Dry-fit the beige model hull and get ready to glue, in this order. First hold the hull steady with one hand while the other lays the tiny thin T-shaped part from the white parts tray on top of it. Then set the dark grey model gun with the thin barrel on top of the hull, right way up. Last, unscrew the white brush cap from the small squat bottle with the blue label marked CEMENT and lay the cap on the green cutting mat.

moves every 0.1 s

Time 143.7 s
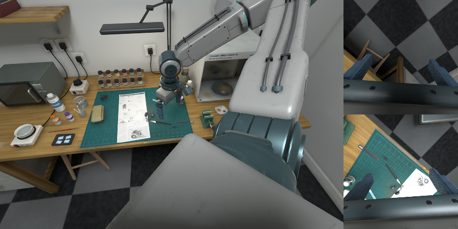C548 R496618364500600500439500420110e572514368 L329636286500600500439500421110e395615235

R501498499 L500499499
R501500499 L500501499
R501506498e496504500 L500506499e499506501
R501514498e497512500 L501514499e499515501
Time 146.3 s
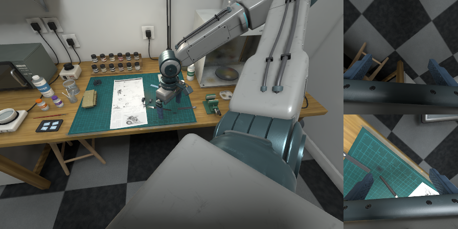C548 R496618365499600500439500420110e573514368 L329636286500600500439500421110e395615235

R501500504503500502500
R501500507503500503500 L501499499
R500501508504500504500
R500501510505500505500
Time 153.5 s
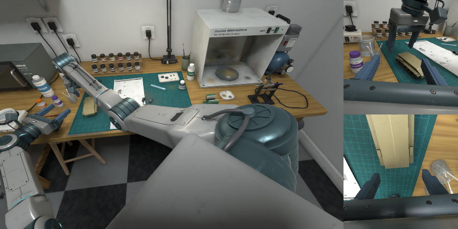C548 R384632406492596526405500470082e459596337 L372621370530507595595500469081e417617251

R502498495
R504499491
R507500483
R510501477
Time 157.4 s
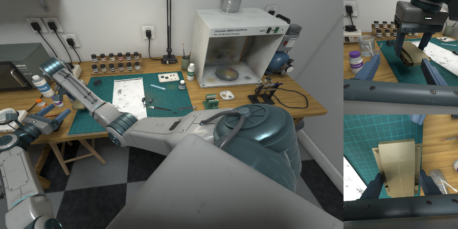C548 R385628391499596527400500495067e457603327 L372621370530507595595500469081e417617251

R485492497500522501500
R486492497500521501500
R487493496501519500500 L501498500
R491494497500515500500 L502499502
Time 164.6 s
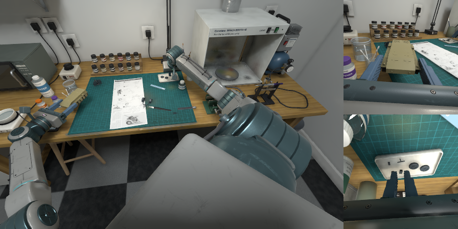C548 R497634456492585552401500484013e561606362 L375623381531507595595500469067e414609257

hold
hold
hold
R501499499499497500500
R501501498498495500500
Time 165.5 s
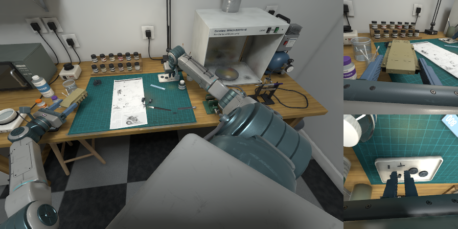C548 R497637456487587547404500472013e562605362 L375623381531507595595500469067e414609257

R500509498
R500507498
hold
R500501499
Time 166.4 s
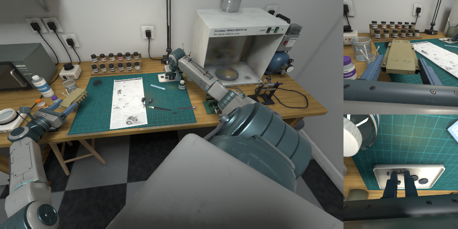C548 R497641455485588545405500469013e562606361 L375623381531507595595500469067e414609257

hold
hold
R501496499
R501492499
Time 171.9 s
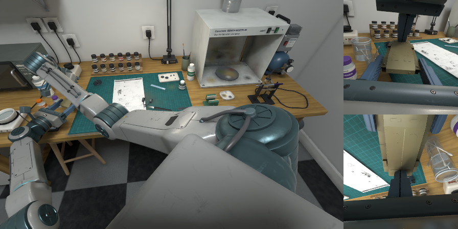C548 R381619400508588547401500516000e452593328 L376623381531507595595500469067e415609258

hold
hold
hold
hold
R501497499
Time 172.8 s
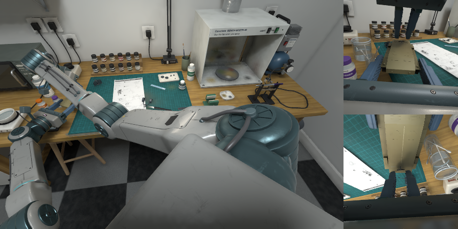C548 R382617400508588546401500517019e451592328 L376623381531507595595500469067e415609258

R501490486494506502540
R497497479490509503540
R493504476488509503540
R492513478488507503526
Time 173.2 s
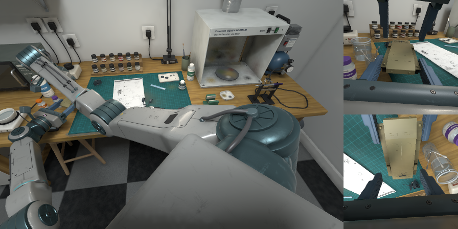C548 R380616393509594534404499528080e450589328 L376623381531507595595500469067e415609258

R492519483490504502500
R496521490493502501500
R498518495
R500513498
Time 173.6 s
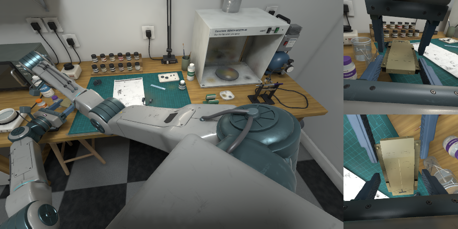C548 R378623390509596526405500530081e450588329 L376623381531507595595500469067e415609258

R501508499
R501504499
hold
hold
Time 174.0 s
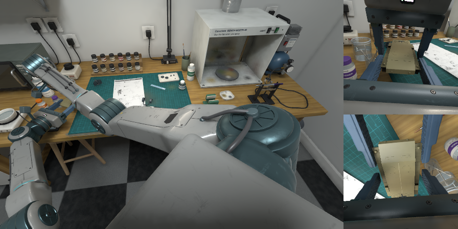C548 R378626390508596526405500530081e450589329 L376623381531507595595500469067e415609258

R501498499500500500484
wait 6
R501498498500500500496
hold
hold
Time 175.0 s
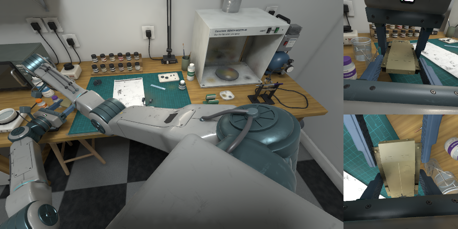C548 R378625390509596526405500530067e450588329 L376623381531507595595500469067e415609258

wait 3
R501498498
hold
hold
L501498499500499500513
hold
hold
L501498499500500500500
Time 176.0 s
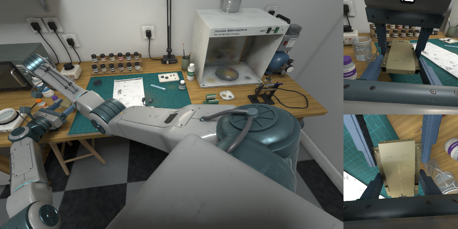C548 R378625390508596526405500530067e450589329 L376623381530507595595500470067e415609257

R501498498
hold
L500498497
L499497493
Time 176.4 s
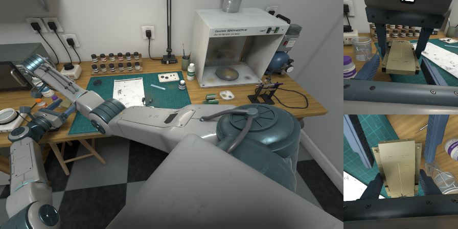C548 R378625390509596526405500530067e450589328 L375623381530507595595500470080e415609257

L497496486
L495495478
R502499500500498500500 L493495472
R504500502501495500500 L492494470
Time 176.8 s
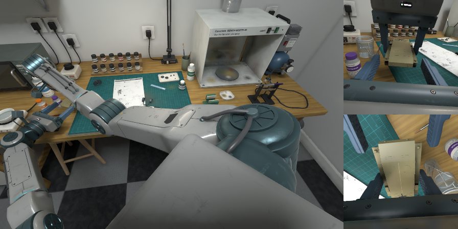C548 R378626390508596526404500529067e450589329 L373622373530507595595500470080e417615253

R508501506501488500500 L493494474
R513501510500480501500 L495496480
R516504514500473500500 L497497488
R518507516500469500500 L499498494
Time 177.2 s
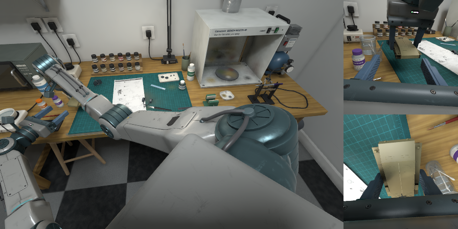C548 R383627394501596527400500503067e454596330 L371621367530507595595500470080e417620249

R516512515500469500500
R514517512500473500500
R510521508500481500500 L501498499
R506522504500489500500
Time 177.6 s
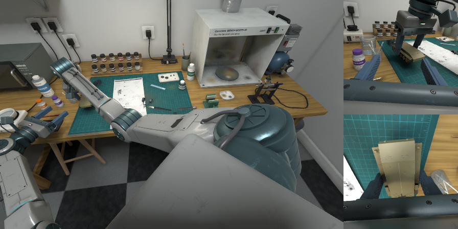C548 R387634398493596526404500473067e461604332 L371621367530507595595500470080e417620248

R503520501500495500500
R501516500
R501511499
R501506499
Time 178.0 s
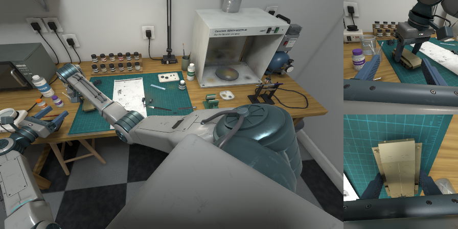C548 R387640399492596526405500470067e463606332 L371621367530507595595500470080e417620248

hold
hold
hold
R501498499500500500514
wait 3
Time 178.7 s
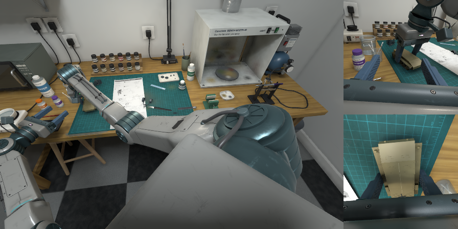C548 R387640399492596526405500470069e463607332 L371621367530507595595500470080e417620248

hold
hold
R500497499
R500495499
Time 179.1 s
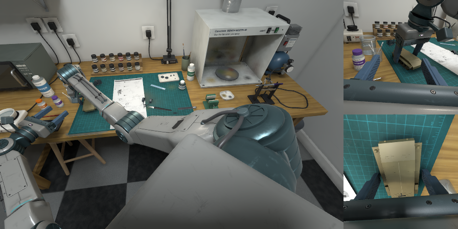C548 R387640399492596526404500470081e463607332 L371621367530507595595500470080e417620248

R500489499
R501483500
R501479504502499502500
R503478512505497503500
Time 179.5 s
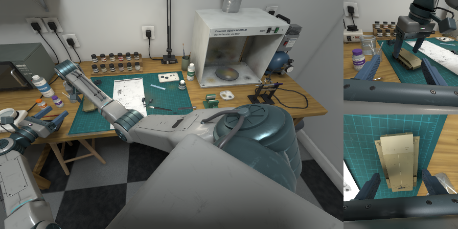C548 R387635400491596527405499470081e463605332 L371621367530507595595500470080e417620249

R504479523509494506497
R504482536513490509500
R501485546516487511500
R497487552518486512500
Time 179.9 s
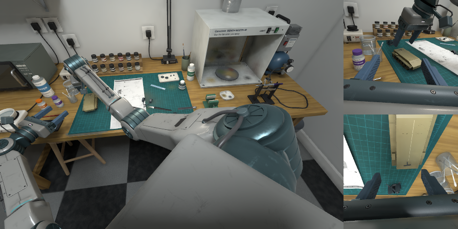C548 R388629413476589540410495457078e467607336 L371621367530507595595500470080e417620248

R493489554518485511500
R490493554518484510500
R489498552517484509496
R489503548516484508500
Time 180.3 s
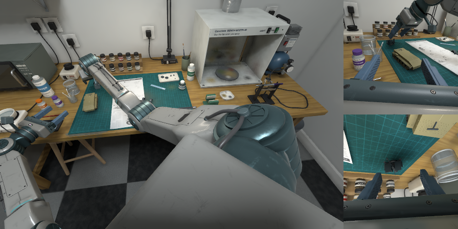C548 R384628433458575550420496439075e472605344 L371621367530507595595500470080e417620248

R491506539513486506500
R494505529510490504500
R497503517506494502500
hold
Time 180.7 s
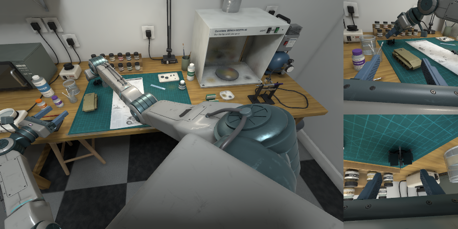C548 R382630443448568553428500430074e474600349 L371621367530507595595500470080e417620248

hold
hold
R500500497501501500500
R500502497
R500508496500502500500
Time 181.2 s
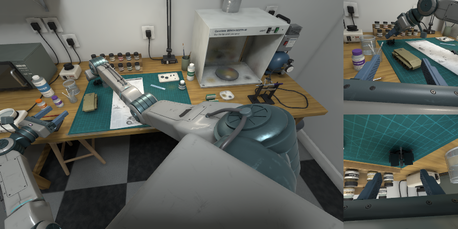C548 R382631443448567553428500430074e474600349 L371621367530507595595500470080e417620248

R500512496
R500515496500502500500
R501515498
R501513498
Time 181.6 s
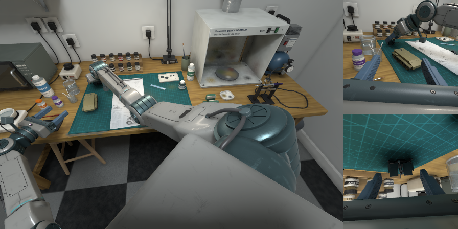C548 R382636442450567554427500432074e474601348 L371621367530507595595500470080e417620248

R501509498
hold
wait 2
R501498499500500500473
hold
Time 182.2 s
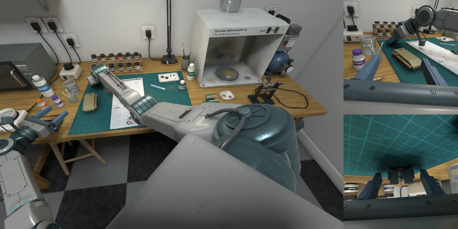C548 R382639442450567554427500432074e474602348 L371621367530507595595500470080e417620248

hold
hold
hold
hold
R500496498500500500496
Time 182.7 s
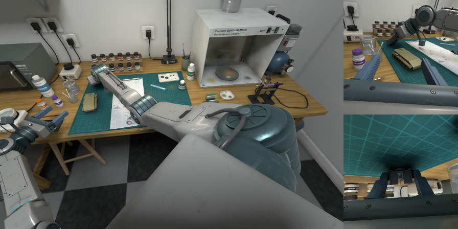C548 R382639442450567554427500432050e474602348 L371621367530507595595500470080e417620248

R500494498
R500488498
R501482498
R501477499
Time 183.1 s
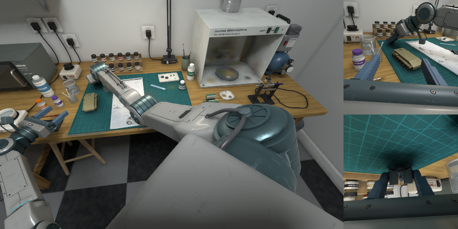C548 R382636442450567554427500432050e474601348 L371621367530507595595500470080e417620248

R501475499
R501478499
R501483498
R500488498
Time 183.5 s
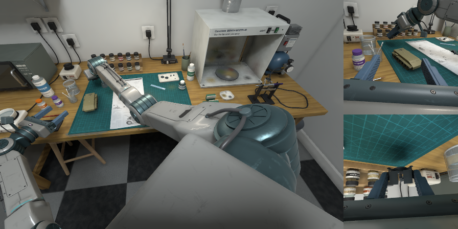C548 R382629442450567554427500432050e474601348 L371621367530507595595500470080e417620248

hold
hold
hold
R501498495500501500500 L499498498
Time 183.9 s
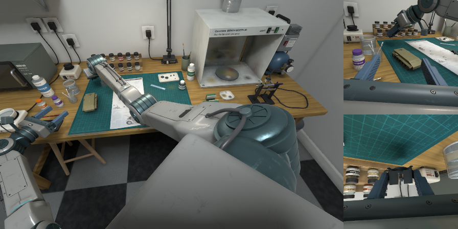C548 R382628442450567554427500432050e473601348 L371621367530507595595500470080e417620248

R502498489500503500500 L498498497500500500492
R504498479501505500500 L495497495501500500500
R504498470501507500500 L492496494502500500486
R505498462500510500500 L491495493502500499500
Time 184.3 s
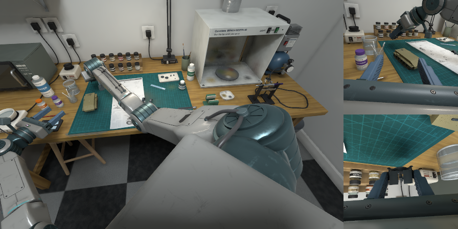C548 R383628434453567558422500437050e474607344 L369620365530506595595500470066e416620248

R506497458500511500500 L491495494502500499497
R506498455500512500500 L493496495
R507498455500512500500 L495497496
R506498455500512500500 L498498497501500500500
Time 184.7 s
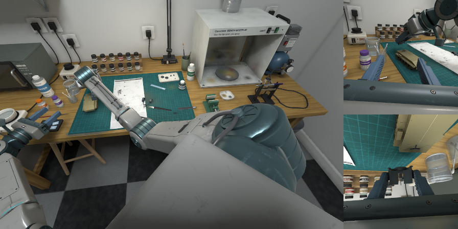C548 R385627419462567564414500449050e474617332 L366620364530504595595500470064e414619247

R506498456500512500500
R506498455500512500500
R506498456500512500500
R506500460500510500500
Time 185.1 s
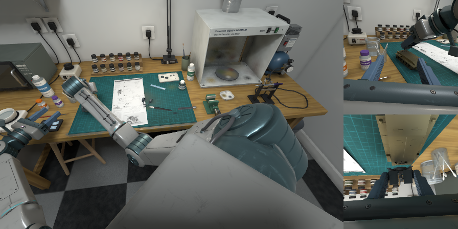C548 R387627404472567569407500462050e471624318 L366620364530504595595500470064e413619247

R505502466500509500500
R504505476500506500500
R503508485500504499500
R502508493
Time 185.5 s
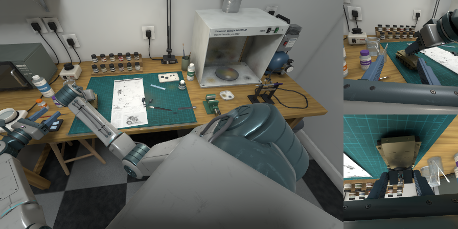C548 R389630396477567571405500469050e470627309 L366620364530504595595500470064e413619247

R501508497500501500500
R500504499
R500502499
hold
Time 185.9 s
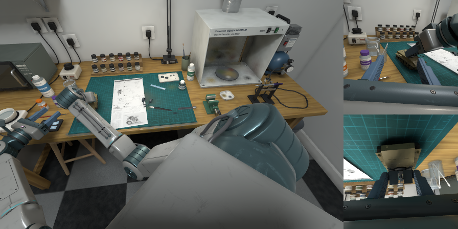C548 R389632395478567571405500470050e470627308 L366620364530504595595500470064e413619247

hold
hold
hold
R500500501
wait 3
R501500500500500500524
hold
hold
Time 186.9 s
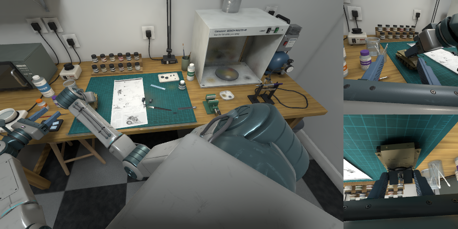C548 R389632396477567571405500470050e470627309 L366620364530504595595500470064e413619247

hold
hold
hold
hold
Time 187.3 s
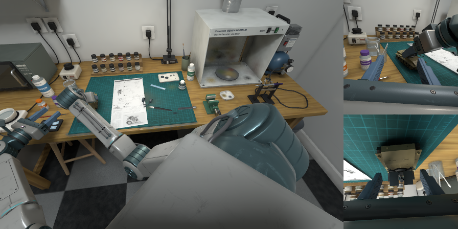C548 R389632396478567571405500470074e471627308 L366620364530504595595500470064e413619247

R500495499 L501498499
R500492499
R501486499
R503482500
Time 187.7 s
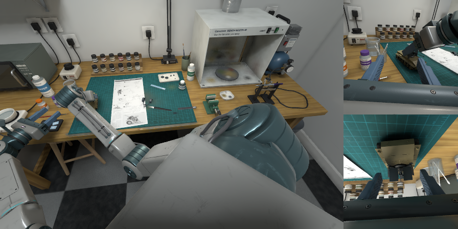C548 R389629396478567571405500470074e470627309 L366620364530504595595500470064e413619247

R510479502497503503500
R521481506494507506497
R536485511490513510500
R550490516486517512500
